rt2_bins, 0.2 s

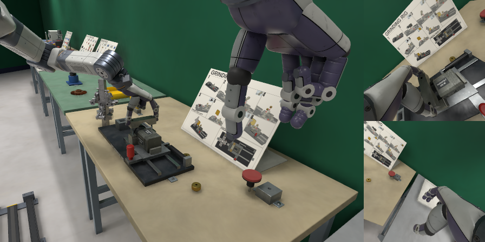R 501 -328 366, 0 0 -100, 98 17 0, 71, tips 15 4 124, 23 90 126, 6 90 125, -10 41 66, -22 39 59. L 475 283 127, -2 2 -100, -97 -25 1, 91, tips 14 6 124, 24 -100 125, 7 -100 126, -10 -43 56, -22 -42 51. Base. Camera 328 -535 466, 32 87 -38, 94 -33 4

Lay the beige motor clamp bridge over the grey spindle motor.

0 128 128 128 128 128 128 66 128 128 128 128 128 128 128 128 128 128 128 128 128 128 128 128 128 124 128 128 128 53 128 128 128 128 128 128 128 128 128 128 128 128 128 128 128 128 128 128
